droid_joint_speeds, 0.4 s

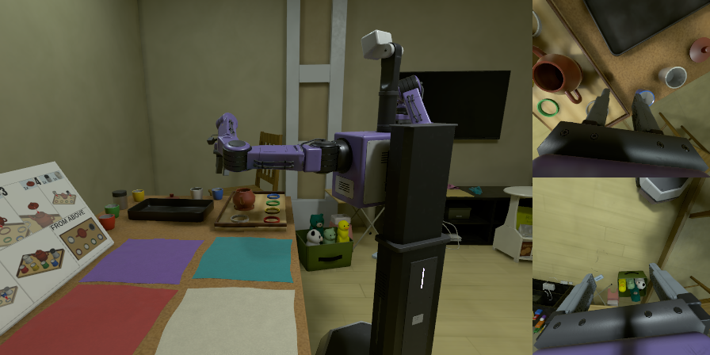R joints 151 0 -45 79 50 -96 -15, 474 -492 259, 0 0 -100, 0 100 0, 94. L joints 94 82 102 95 -41 -141 0, 453 512 146, -4 14 -99, 91 41 3, 40. Torso joints 675. Base. Camera -814 782 410, 91 -34 -22, -35 -94 -1

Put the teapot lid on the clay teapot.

[0.00, 0.00, 0.00, 0.00, 0.00, -0.01, 0.00, 0.00, -0.14, -0.11, 0.12, -0.30, -0.48, 0.28, -1.05, 0.57, -0.002, 0.000, 0.000, 0.000]
